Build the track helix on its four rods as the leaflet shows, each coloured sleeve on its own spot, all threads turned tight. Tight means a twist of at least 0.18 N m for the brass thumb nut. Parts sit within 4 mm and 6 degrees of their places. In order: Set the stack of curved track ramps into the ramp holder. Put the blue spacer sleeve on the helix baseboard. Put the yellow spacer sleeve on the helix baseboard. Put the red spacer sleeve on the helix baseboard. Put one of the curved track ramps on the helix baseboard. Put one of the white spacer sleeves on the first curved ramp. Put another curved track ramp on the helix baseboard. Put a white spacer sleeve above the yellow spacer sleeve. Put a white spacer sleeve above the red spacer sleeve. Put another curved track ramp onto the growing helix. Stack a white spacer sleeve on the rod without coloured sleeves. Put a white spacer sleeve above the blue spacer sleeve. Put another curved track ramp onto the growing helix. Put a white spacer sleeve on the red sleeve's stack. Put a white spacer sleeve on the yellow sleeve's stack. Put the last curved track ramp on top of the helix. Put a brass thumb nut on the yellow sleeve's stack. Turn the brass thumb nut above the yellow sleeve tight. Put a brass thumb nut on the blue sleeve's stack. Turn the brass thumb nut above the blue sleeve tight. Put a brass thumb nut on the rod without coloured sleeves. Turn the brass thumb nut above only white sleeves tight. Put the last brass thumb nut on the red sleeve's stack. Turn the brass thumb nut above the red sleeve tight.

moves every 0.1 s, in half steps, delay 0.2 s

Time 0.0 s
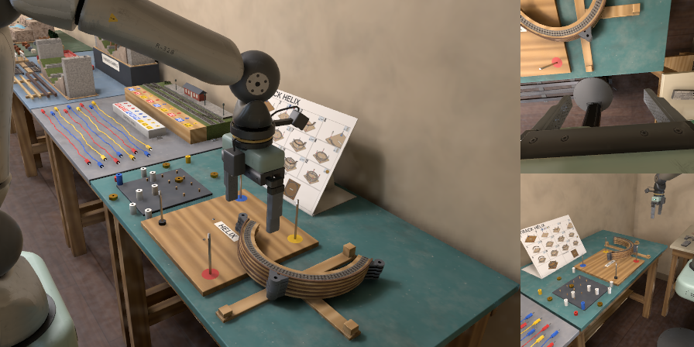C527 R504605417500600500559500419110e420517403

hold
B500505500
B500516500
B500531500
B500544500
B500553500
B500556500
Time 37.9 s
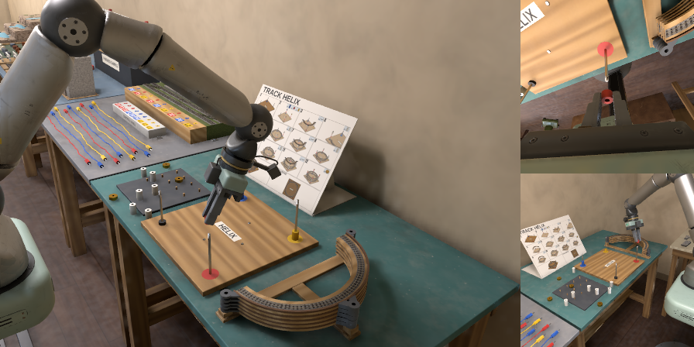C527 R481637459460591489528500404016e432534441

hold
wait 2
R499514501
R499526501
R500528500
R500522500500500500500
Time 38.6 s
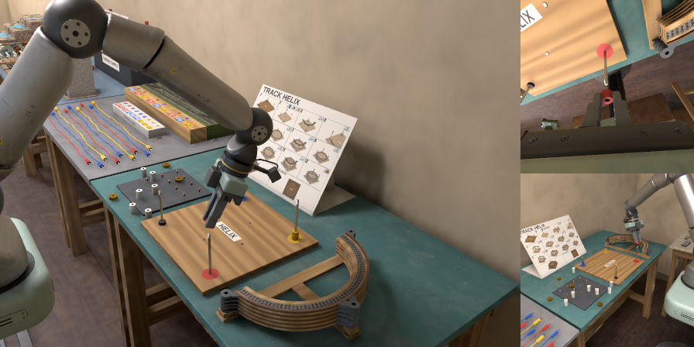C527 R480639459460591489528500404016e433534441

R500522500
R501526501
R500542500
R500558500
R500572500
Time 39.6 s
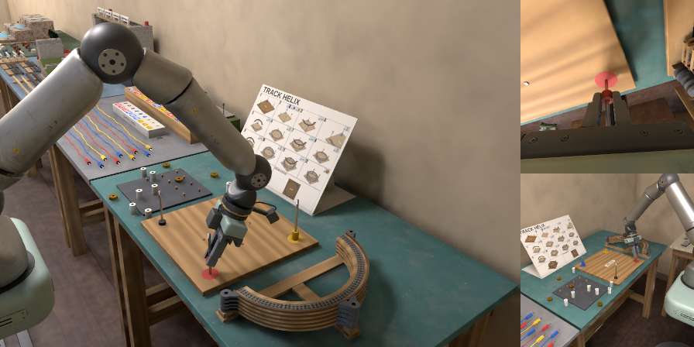C527 R480665459460591488528500404016e444545444

R500512500
hold
hold
hold
R501500501500500500520
hold
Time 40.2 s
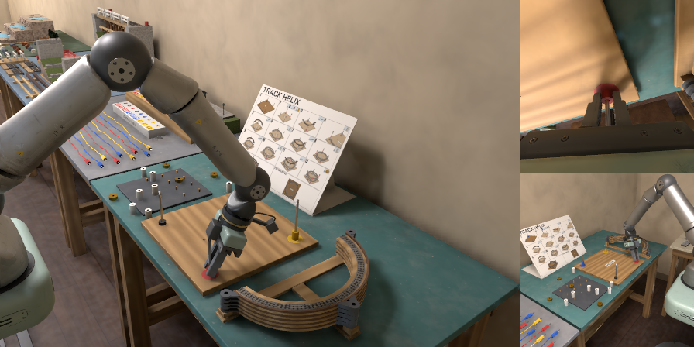C527 R480670459460591488528500404016e447549445

R500500500
hold
R500488500
R500466500
R500440500
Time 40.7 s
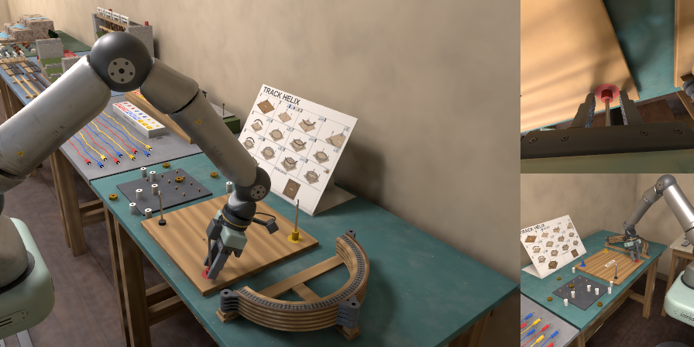C527 R480669460460591488528500404036e447548445

R500418500
R501406499
R505406497
R525422484501500496500
R553446464504500490500e490488472
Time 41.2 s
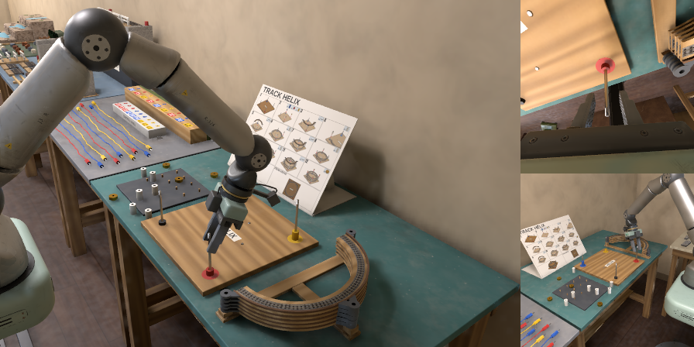C527 R481647459460591489528500404036e437538443

R580470446505502483518e508502467
R598488435506502478500
R605498433506502478500
R606502431506502478500
R606504431506500476500
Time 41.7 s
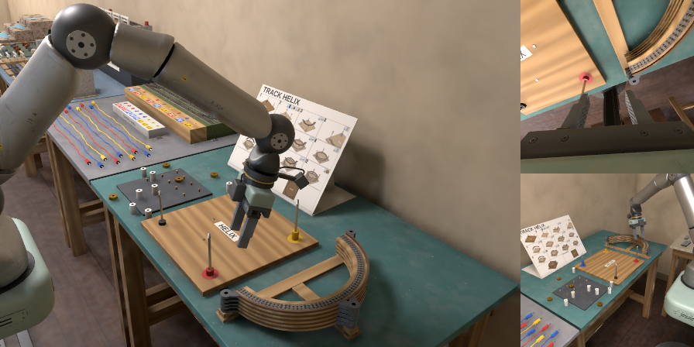C527 R503639444475597493527500404054e439539435

R605506430506500476500
R602510433504502477500
R597512439504502477500
R574516453505502483500
R544526472502500489500
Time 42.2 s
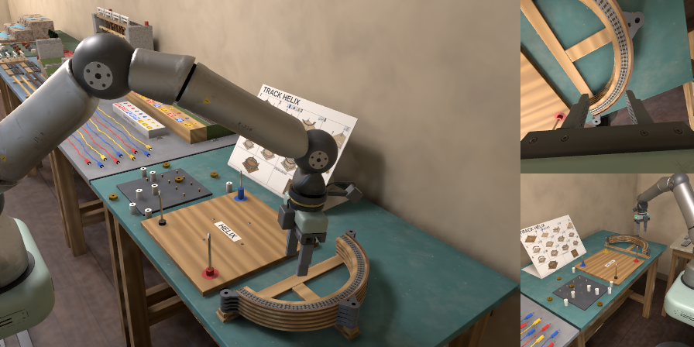C527 R531640426496600498526499403054e449549426

R521526489
R507512498
hold
hold
hold
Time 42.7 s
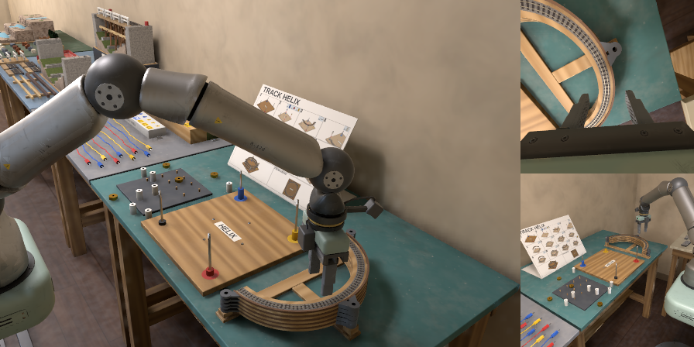C527 R537645422501600499526499403054e452553424

hold
R500516500
R499534501
R499546501501502501500
R499548501
R500542500
R500532500
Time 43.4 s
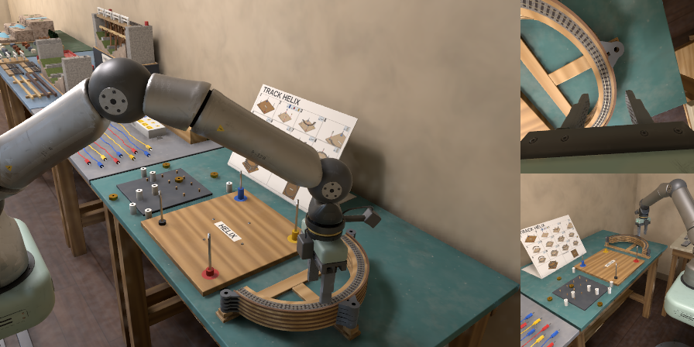C527 R537651422501600499525499403054e454556424

R500524500
R500520500
R501510501
hold
R500500500
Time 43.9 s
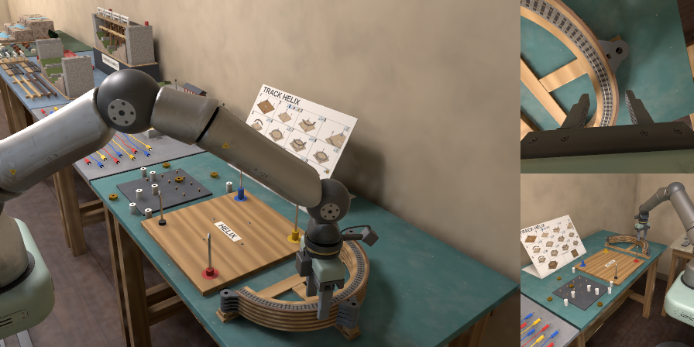C527 R537660422500600500525500403054e456560424

R500500500500500500460
R500500500500500500460
R500500500500500500460
R500500500500500500490
R500500500500500500490
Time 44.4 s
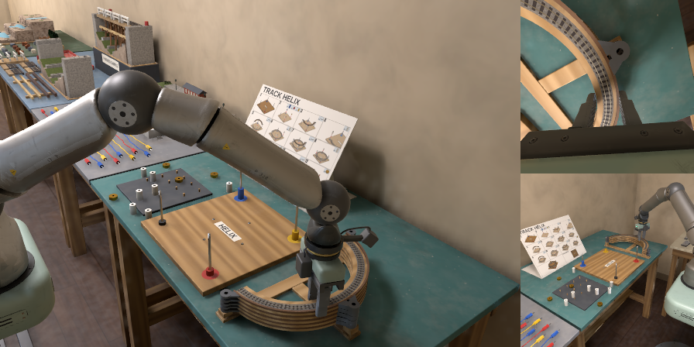C527 R537660422500600499525499403033e457560424

R500500500500500500490
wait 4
R500478500
R496454502
R484438512500504500500
R467434525500512500500
R444434542500520500500
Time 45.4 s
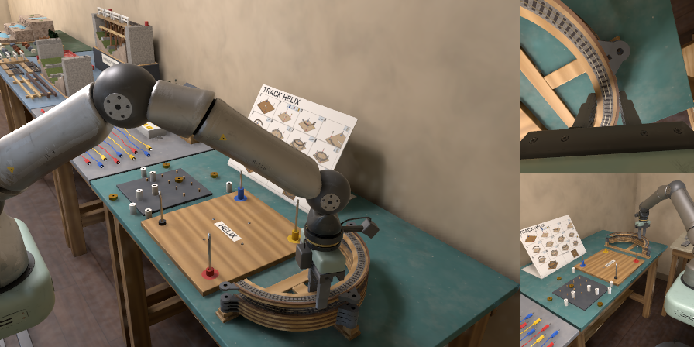C527 R536654422501600499524499403033e455557424

R424440556501524501500
R412456566501528501500
R406470569501532501500e429438528
R402484571501532501500e431446527
R401494573501532501500e434454529
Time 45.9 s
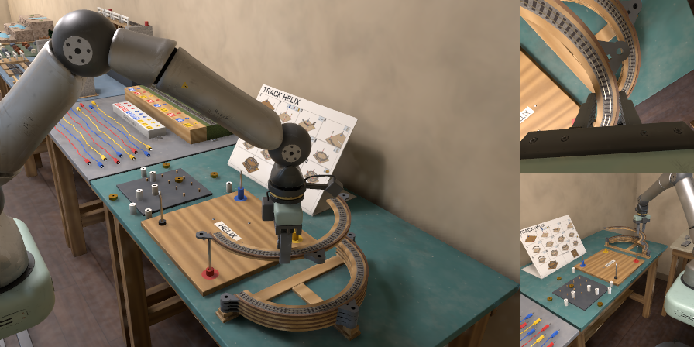C527 R518639437501600500502500400033e439539431

R401498575500532503500
R401500573500532503500
R402502571501534501500
R404500572500532500500
R411500568500530500500
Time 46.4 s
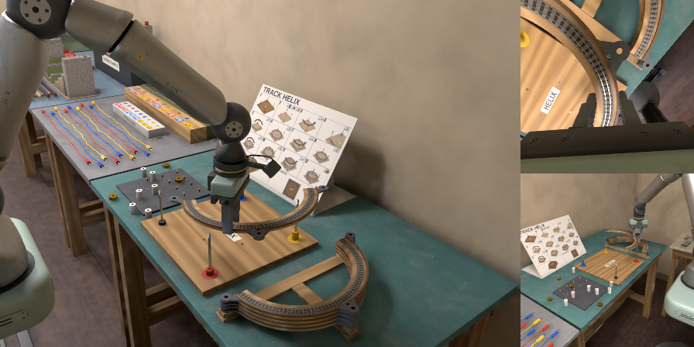C527 R488637459500600500468500405033e417525441

R421502559501526501500
R446512540501518501500
R470520522501510501500
R489514509
R496504502
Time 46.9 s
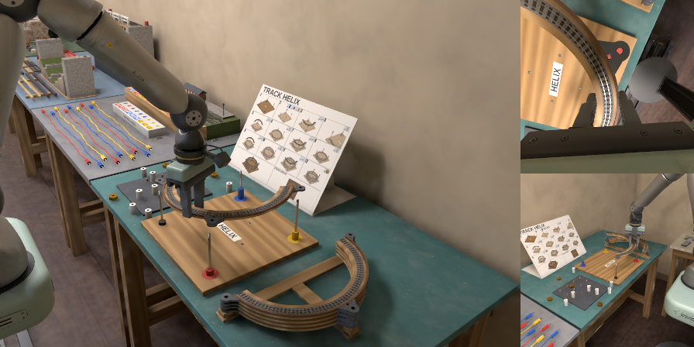C527 R470640473500600500449500414033e408521445

R500500500
hold
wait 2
R501512499
R501522499501500499500
R500524500
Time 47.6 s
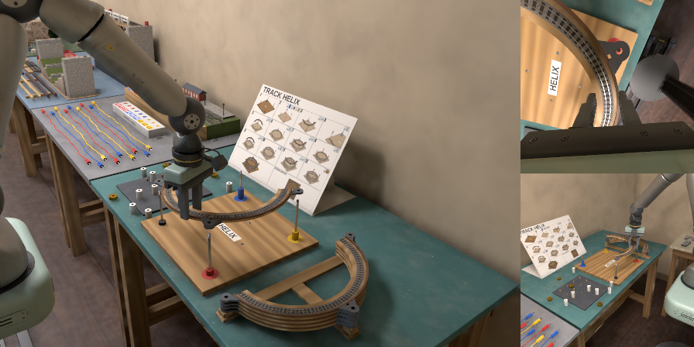C527 R470641473500600501449500414033e409522445

R500520500
R500520500
R500522500
R500534500
R500550500
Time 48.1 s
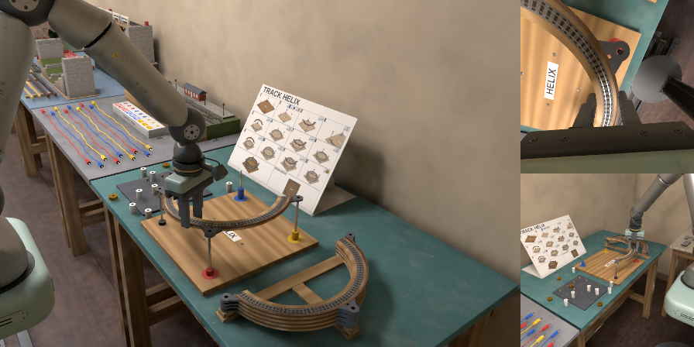C527 R470647473500600501449501414033e413524447

R500560500
R500558500
R500556500
R500552500
R500538500
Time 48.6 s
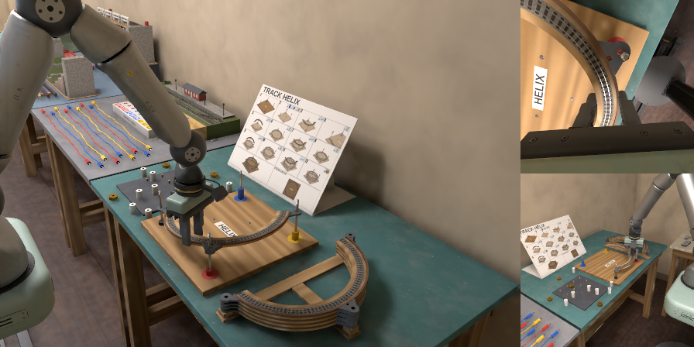C527 R470659473500600501449501414033e420528450

R500524500
R500512500
hold
R500500500497500497500
hold
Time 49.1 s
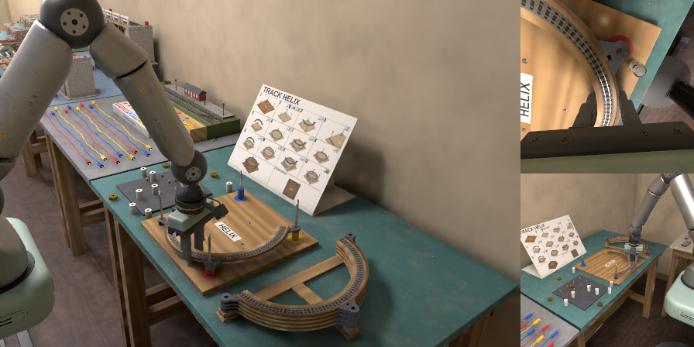C527 R470669473499600502449502414033e427533452

hold
R500502500500500500515
hold
hold
hold
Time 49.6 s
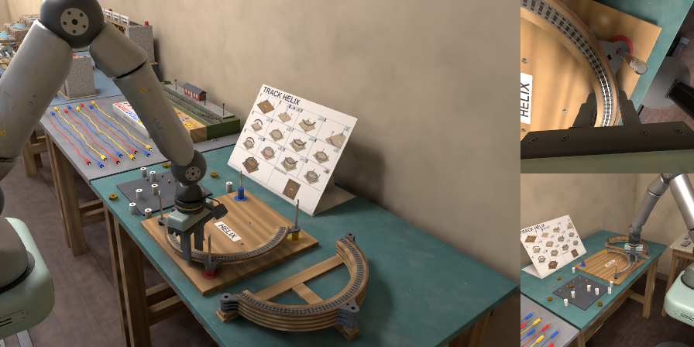C527 R469669473500600502449501414041e427533453

R500496500
R500480500
R496462502500498500500
R480450520500488500500
R463446542500474500490
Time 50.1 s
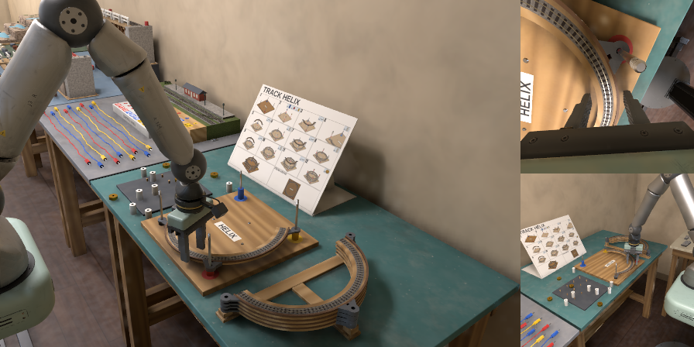C527 R470667473500600501449501414048e425532453

R447444560499464499500
R439444569499458499500
R433444572499456501500
R432448573499456501500
R431460578500454500500
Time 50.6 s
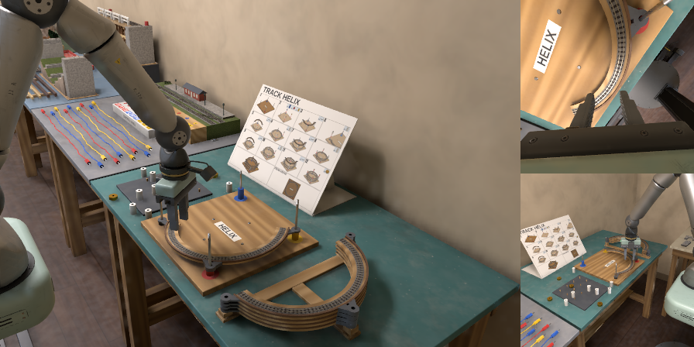C527 R457651487501600501477501403038e408523451

R428474581500452500500e479494506
R428494581501452501500
R427514579501452501500
R428534578500452500500
R432548573500454500500
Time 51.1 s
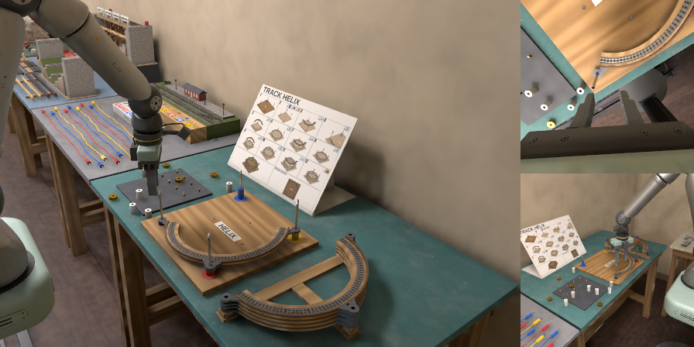C527 R437644509500600501522501402038e402522456

R439554569500460500500
R447552560500466500500
R466546539500476500500
R484538518501488501500
R496522504
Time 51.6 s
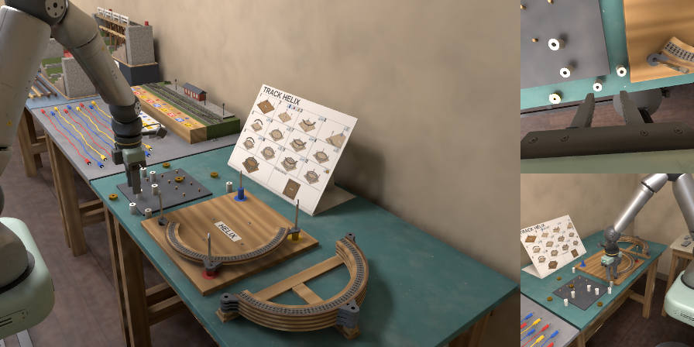C527 R421657527500600500557500418038e407530472

hold
hold
R500514500
R499532499
R499540499
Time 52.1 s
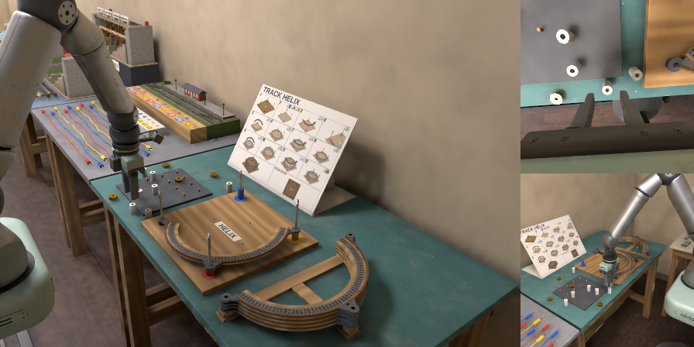C527 R420661529500600501559501419038e408532474

R500538500
R499534501
R500526500
R500514500
hold
